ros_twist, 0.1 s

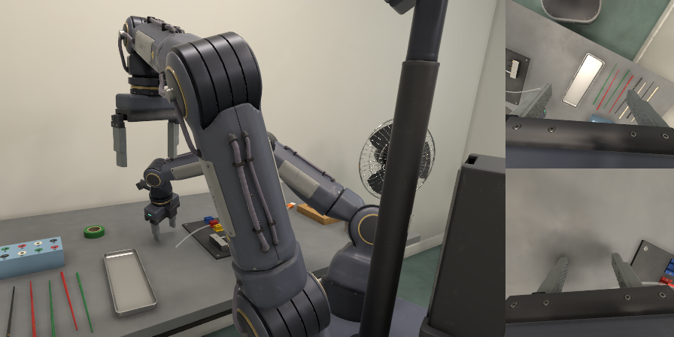R 667 -76 827, 18 -25 -95, 14 -95 28, 64. L 411 173 1154, 0 0 -100, 0 100 0, 110. Base. Camera -145 586 1309, 57 -79 -25, -80 -60 6

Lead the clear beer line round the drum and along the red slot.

right_twist: {linear: {x: 0.000, y: 0.000, z: 0.000}, angular: {x: 0.00, y: 0.00, z: 0.00}}
right_gripper: {position: 0.066}
left_twist: {linear: {x: 0.000, y: 0.000, z: 0.000}, angular: {x: 0.00, y: 0.00, z: 0.00}}
left_gripper: {position: 0.110}
cmd_vel: {linear: {x: 0.000, y: 0.000}, angular: {z: 0.00}}
